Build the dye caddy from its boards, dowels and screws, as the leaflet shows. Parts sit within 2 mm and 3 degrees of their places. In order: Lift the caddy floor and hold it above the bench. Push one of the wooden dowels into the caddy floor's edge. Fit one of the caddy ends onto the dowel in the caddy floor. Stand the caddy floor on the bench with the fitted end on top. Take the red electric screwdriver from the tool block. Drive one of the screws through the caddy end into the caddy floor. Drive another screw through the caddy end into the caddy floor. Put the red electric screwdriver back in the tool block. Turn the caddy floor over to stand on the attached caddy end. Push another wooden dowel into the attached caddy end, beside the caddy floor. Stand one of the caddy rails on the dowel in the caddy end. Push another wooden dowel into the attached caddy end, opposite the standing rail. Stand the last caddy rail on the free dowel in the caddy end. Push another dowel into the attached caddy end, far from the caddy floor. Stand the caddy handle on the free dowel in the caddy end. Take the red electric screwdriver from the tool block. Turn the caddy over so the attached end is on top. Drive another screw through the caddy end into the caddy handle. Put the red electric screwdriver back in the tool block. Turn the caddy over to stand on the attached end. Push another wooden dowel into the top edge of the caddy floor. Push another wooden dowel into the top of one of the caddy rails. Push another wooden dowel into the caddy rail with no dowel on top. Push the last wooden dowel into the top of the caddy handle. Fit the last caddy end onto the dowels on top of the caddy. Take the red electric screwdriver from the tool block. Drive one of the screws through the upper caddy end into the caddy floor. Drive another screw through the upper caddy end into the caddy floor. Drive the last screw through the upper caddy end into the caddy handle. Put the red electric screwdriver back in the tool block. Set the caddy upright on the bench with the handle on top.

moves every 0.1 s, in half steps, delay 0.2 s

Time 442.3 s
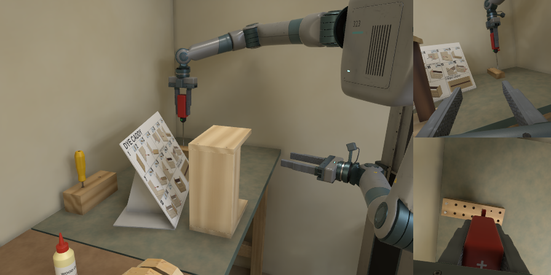C517 R473582615499600500593501464042e556493622 L571599511419501559559500581076e603588390

R501480498
hold
hold
hold
L494498488500496500500
L481500476500492500500
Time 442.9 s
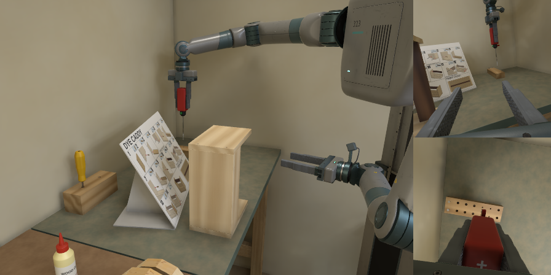C517 R473575615499600500593500464042e557491623 L571599511419501559559500581076e603588390

L457500450500486500500
L437500428502482501500e488488463
Re494494495 L413498405500476503500e481480448
L403498395500474503500e479476444
L407498398502476501500e484476448
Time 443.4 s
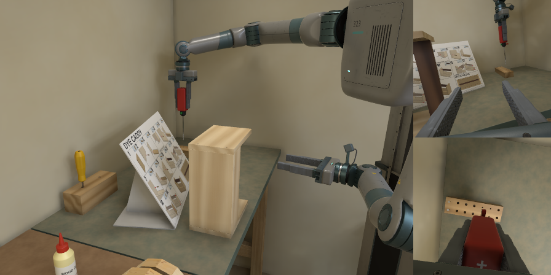C517 R473575615499600500593501464042e557491623 L565599504415501553553500585076e603587386

L421500411500478500500e487480458
L445500434500482500500e492488474
L465500456499486502500e496494489
L482498477
hold
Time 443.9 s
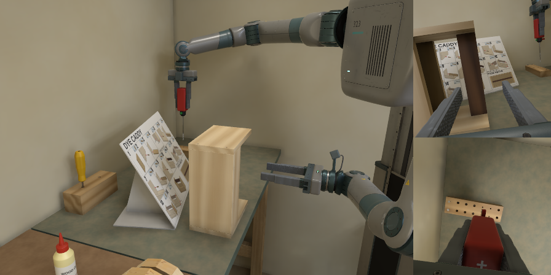C517 R473575615499600500593501464042e557490623 L546600484408500538538500592076e599582375

L501498496500498500500
hold
hold
hold
hold
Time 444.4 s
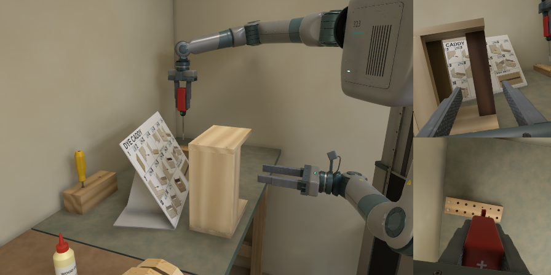C517 R473575615499600500593501464042e557490623 L543600481406500535535500594076e599582375

L488498503
L471498508
L443498520
L421498528
L409498535e441488538
L408498533e441484538
